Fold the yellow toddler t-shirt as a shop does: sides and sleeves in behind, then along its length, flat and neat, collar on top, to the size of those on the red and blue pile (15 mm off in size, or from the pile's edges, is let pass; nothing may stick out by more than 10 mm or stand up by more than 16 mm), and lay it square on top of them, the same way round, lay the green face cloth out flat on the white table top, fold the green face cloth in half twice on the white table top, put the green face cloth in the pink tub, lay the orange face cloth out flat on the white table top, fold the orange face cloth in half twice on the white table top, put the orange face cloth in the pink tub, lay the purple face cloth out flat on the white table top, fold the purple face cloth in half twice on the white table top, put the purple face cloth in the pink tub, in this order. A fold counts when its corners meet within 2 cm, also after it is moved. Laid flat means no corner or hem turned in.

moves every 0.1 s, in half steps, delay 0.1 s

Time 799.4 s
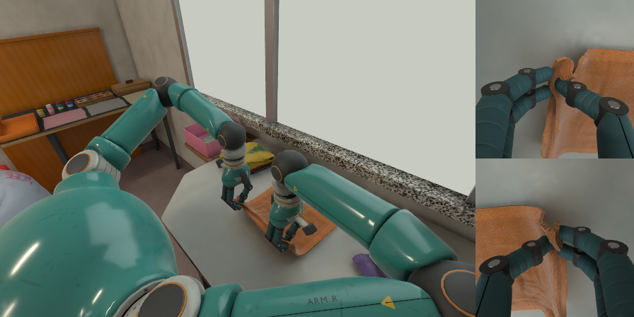C534 R521631348500600500419500441001t500491643i512509645m488509646e553570280 L492631386500600500577500564001t500508644i512491646m488490645e440558437

R523480517t500506498 L517480518
R525484519500498500500m500495498 L519482518
R525486519500498500500 L520486520
R527486520500498500500i500495498 L520488522
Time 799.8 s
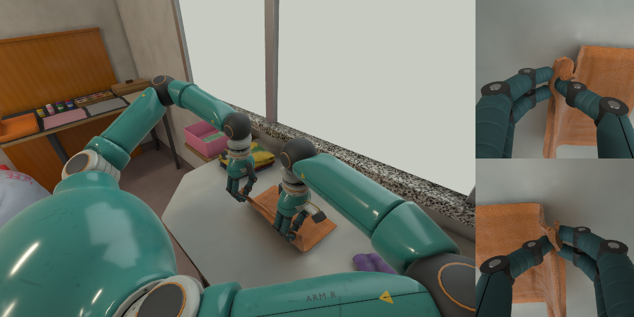C534 R527627352500600500420500440001t500491644i512509645m488509646e552569281 L496627390500600500577500564001t500508644i512491646m488490645e439557437

R527488520500498500500 L522490523
R529492520500496498500e498492512 L522492523
R529496520 L522496523
R527502520500498500500 L522500523
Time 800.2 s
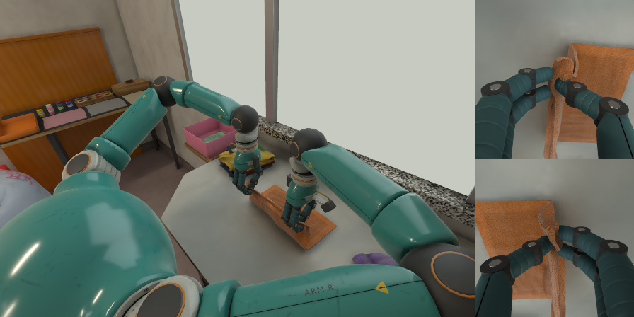C534 R532625357500600500422500438001t500491644i512508645m488509646e552569284 L501625395500600500577500564001t500508644i512491646m488490645e440557437

R527510518 L522508521
R526516515 L522516521
R524518515500498498500 L520520520e509506498
R522518514 L518520520
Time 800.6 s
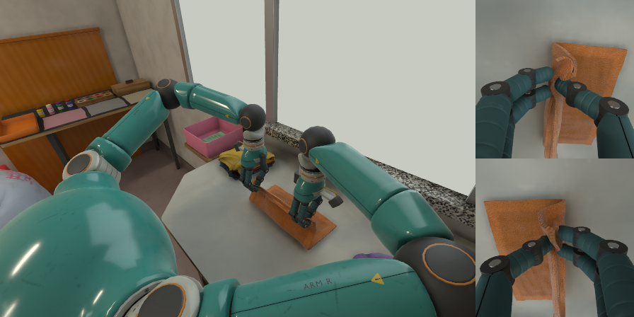C534 R537627361499600500422499437001t500491644i512508645m488509646e552570287 L506627399500600500577500564001t500508644i512491646m488490645e442560436

R520520512 L515518515
R516522509 L513520515
R515520509 L512520513
R513518507 L510520512
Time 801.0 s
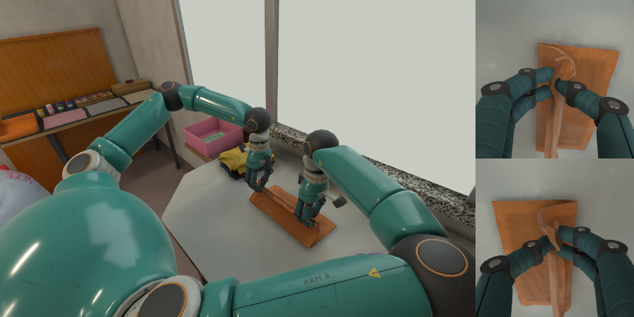C534 R541631364500600500423500436001t500491644i512508645m488509646e553572290 L509631403500600500577500564001t500509644i512491646m488490645e444561436

R513516505 L508518510
R509514504 L505512507
L501508504
hold
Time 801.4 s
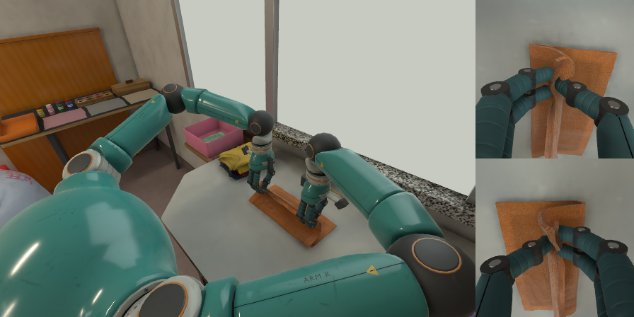C534 R543634366500600500423500436001t500491644i512508645m488509646e553574291 L511633404500600500577500564001t500509644i512491646m488490645e445563436

hold
hold
R497494493 L493496496
R490488488 L487490491
R485486483 L482486488
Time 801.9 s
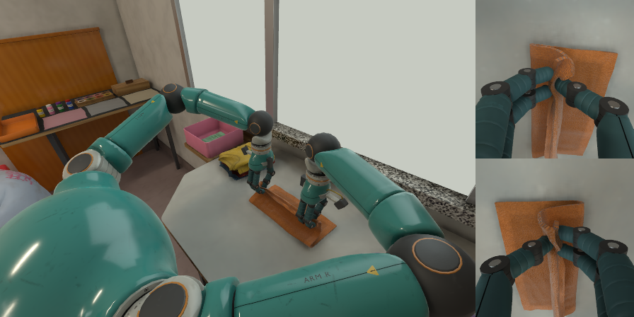C534 R542633365500600500423500436001t500491644i512508645m488509646e553573291 L510633404500600500577500564001t500509644i512491646m488490645e445563436

R481486482 L480486488
R480488480 L476488485
R478490477 L475490483
R478492477 L475492483
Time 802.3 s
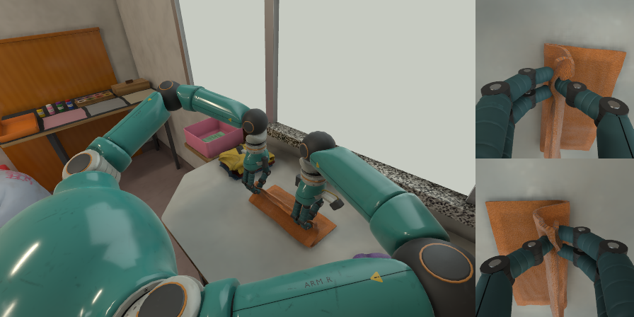C534 R538630362500600500423500436001t500491644i512508645m488509646e553572288 L506630400500600500577500564001t500509644i512491646m488490645e443561436

R478494479 L477494483
R481498482 L478498486
R485498485 L482498488
R490500488 L489500494
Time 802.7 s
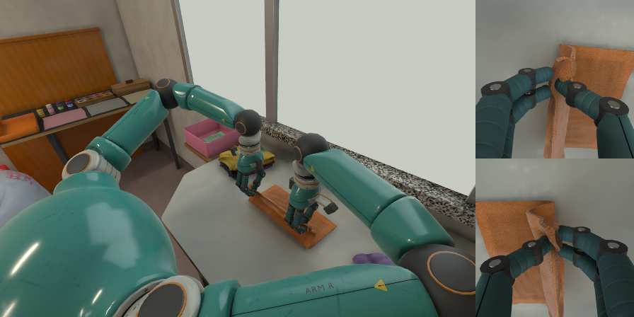C534 R533629358500600500423500436001t500491644i512508645m488509646e553571285 L502629396500600500577500564001t500509644i512491646m488490645e441559437

L494500499
hold
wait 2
R506502501 L501504504
R509504504 L507506507
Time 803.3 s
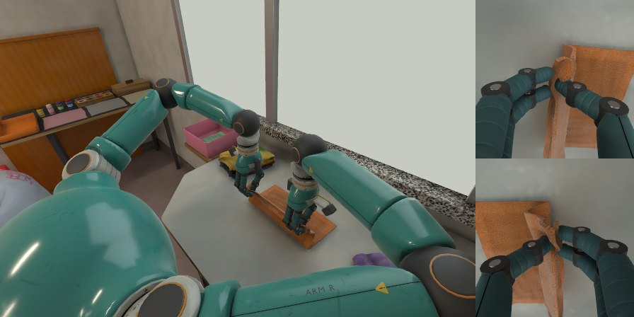C534 R533628357500600500423500436001t500491644i512508645m488509646e553571284 L501629396500600500577500564001t500509644i512491646m488490645e440559437

R513508507 L510508510
R515510509 L512508513
R516510509 L513510515
R516510509 L515510515
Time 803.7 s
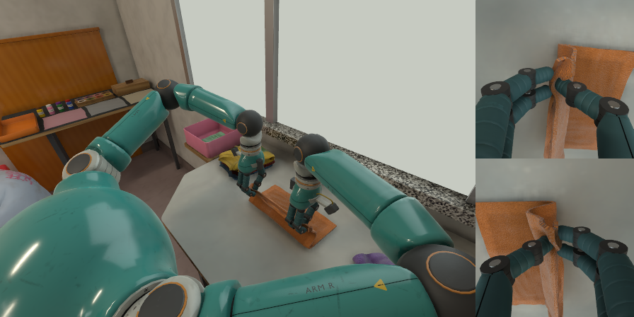C534 R535630359500600500423500437001t500491644i512508645m488509646e553572286 L503630398500600500577500564001t500509644i512491646m488490645e441560437

R518512512 L515510515
R518512512 L513512515
R516512509 L514512513
R515512507 L512512511
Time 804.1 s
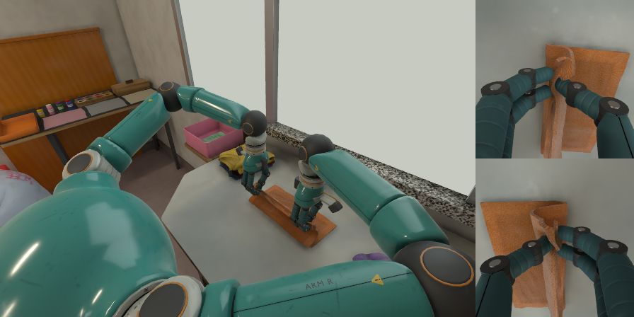C534 R538632362500600500423500436001t500491644i512508645m488509646e553573288 L507632401500600500577500564001t500509644i512491646m488490645e443562437

R513510507 L510510510
R509508506 L508510510
hold
R504502499
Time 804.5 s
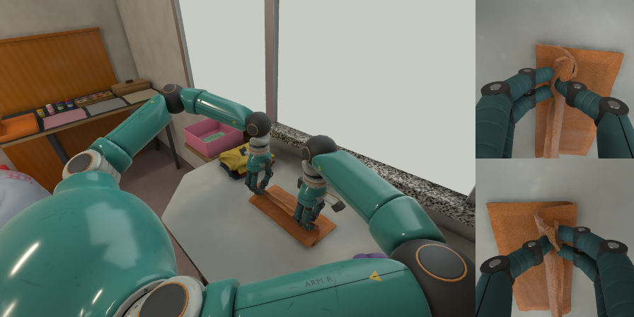C534 R540634364500600500423500436001t500491644i512508645m488509646e553574290 L509634403500600500577500564001t500509644i512491646m488490645e444564436

hold
Rm500494498
hold
R504504501 L501504504
R509506504 L504506509
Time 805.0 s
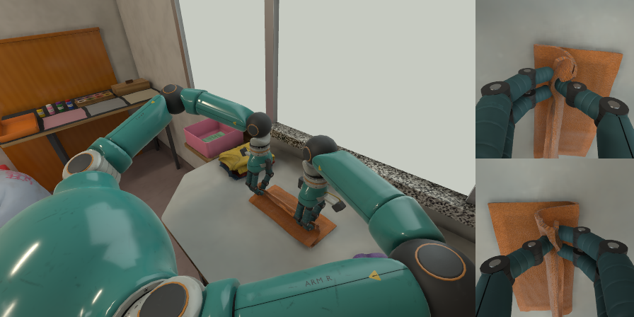C534 R541634364500600500423500436001t500491644i512508645m488509646e553574290 L510634403500600500577500564001t500509644i512491646m488490645e444564436

R513508507 L508508512
R513510507e498496508 L510510512
R515512507e498498508 L512512513e505502497
R515512507 L512512513
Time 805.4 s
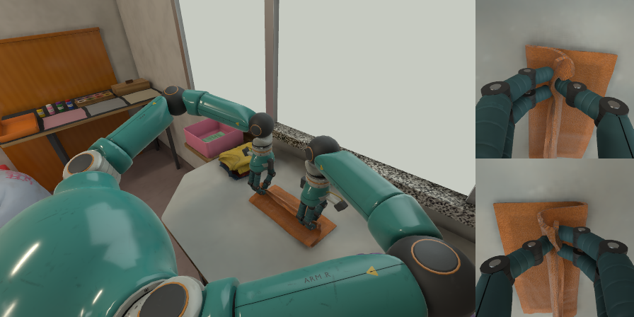C534 R543635366500600500423500436001t500491644i512508645m488509646e553574291 L512636405500600500577500564001t500509644i512491646m488490645e445565436

R515514509 L512512513
R516514509 L512516513
R517514507 L512516513
R513516507 L510516512
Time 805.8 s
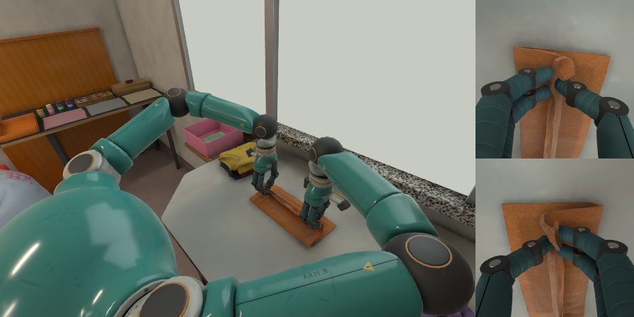C534 R546638368500600500423500436001t500491644i512508645m488509646e553576293 L515638407500600500577500564001t500509644i512491646m488490645e447566435

R513518507 L508516510
R511516504 L508514510
R511514504 L508512510
R509512504 L505512507
